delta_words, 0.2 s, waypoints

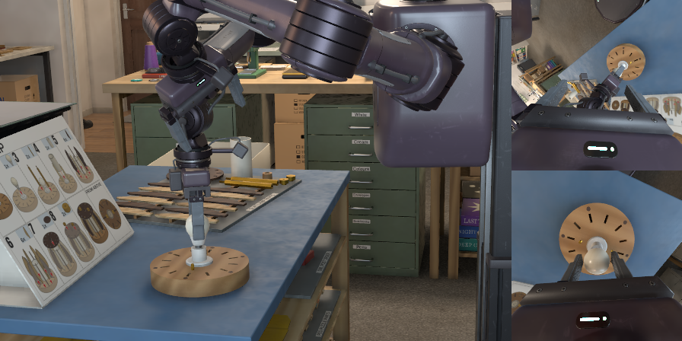R -126 473 1503, 0 100 0, 16 0 -99, 53. L -81 251 1380, 23 78 58, -75 52 -41, 110. Base. Camera 574, -1 24 97, 100 4 0

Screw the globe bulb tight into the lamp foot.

R right 1 away 1 ccw 12 L right 0 tipaway 0 B500500500
